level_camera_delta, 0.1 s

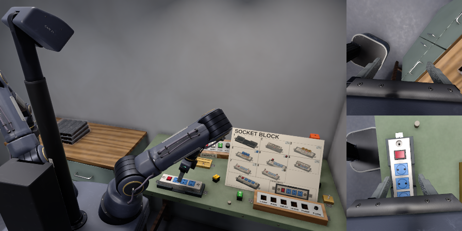R 22 802 980, -30 95 11, 34 0 94, 68. L -756 696 1090, 0 100 0, -18 0 98, 110. Base. Camera 877, -1 43 90, 100 3 0

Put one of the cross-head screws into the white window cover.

R513500533498501493460 L500500500
